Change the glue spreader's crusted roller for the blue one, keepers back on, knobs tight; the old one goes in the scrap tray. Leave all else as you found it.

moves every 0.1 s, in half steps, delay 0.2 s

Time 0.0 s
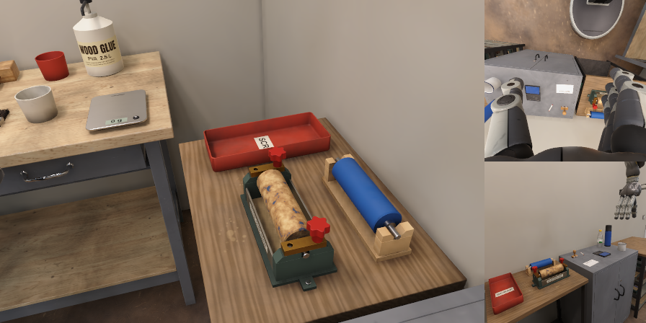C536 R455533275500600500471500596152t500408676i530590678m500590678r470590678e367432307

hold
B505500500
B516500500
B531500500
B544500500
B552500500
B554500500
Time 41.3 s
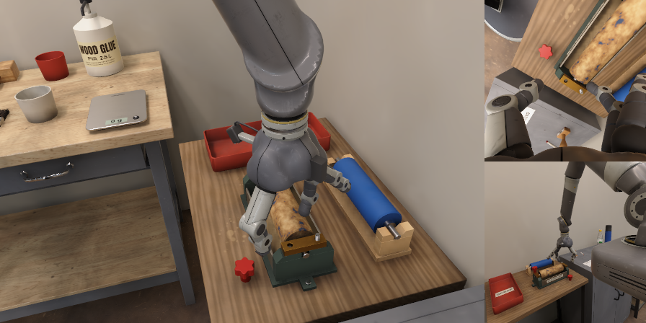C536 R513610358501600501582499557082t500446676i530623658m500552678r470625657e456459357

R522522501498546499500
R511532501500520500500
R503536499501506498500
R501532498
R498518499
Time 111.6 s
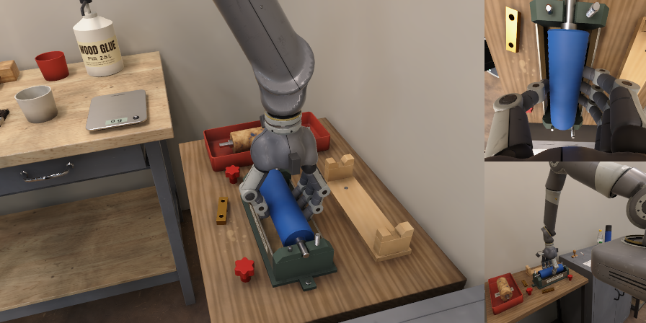C536 R512625385500600500597500523051t500461675i530536678m500536678r470536678e459472377

Rt500498500i500502500m500502500r500502500
R498500499t500497500i500503500m500503500r500503500
Rt500497500i500504500m500504500r500504500
R500498500t500492500i500508500m500508500r500508500
R500484500
R500466500
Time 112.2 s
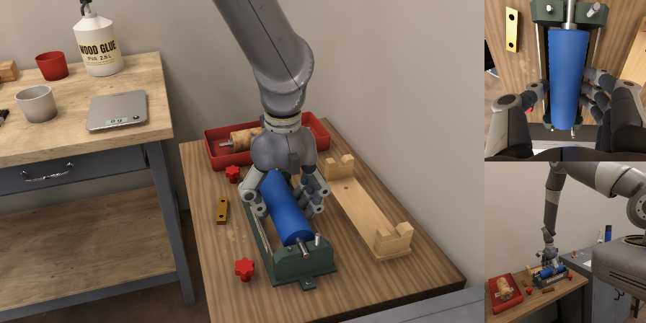C536 R512624385500600500597500523060t500458675i530541678m500541678r470540678e459472377

R498446499
R500434500
R500444500
R500460500
R500480500
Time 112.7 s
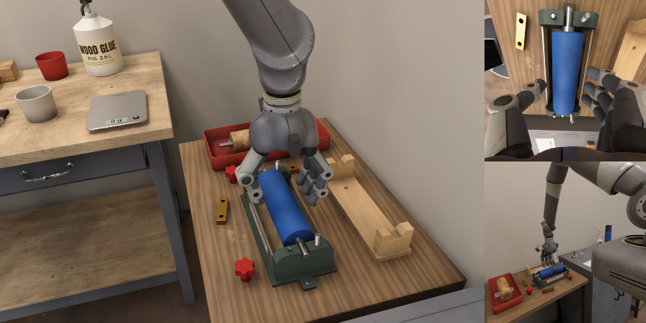C536 R512612385501600500597499523072t500451675i530546678m500546678r470546678e452463375

R500494500
hold
hold
Rt500498501i500503501m500502500r500503501
Rt500488504i500522502m500512503r500522502
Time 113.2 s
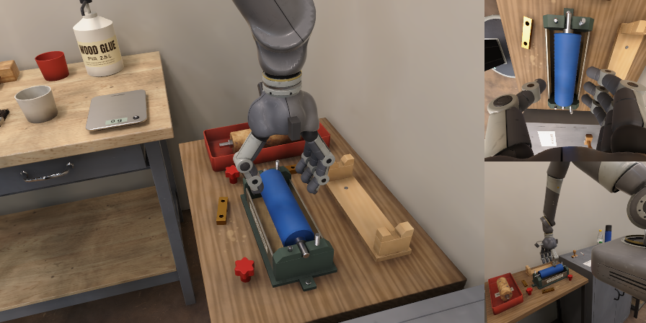C536 R512608385500600500597500523072t500451675i530547678m500546678r470546678e451462375

Rt500473504i500543498m500527503r500544498
Rt500464501i500556490m500537500r500556490
Rt500468498i500554479m500530498r500554479
Rt500482497i500531484m500519497r500531484
Rt500489497i500516489r500516489
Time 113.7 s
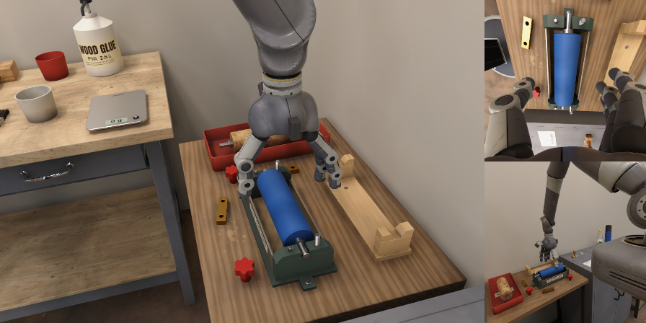C536 R512608385500600500597500523142t500417679i530605671m500583680r470605671e451462375

Rt500495498i500509493r500509493
hold
R501498510t500507499i500503497m500492500
R502498529t500511500m500488500
R504498553t500511499m500489499
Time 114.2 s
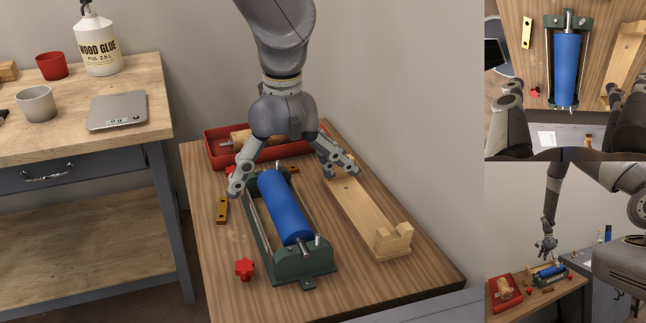C536 R512608385500600500597500523152t500409676i530624658m500589679r470625657e451462375

R507498580501500498500t500509499m500490499
R511498598t500508500m500489500
R510498607t500507500m500488500
R508502606t500507500m500488500
R508510603501502498500t500507500m500488500
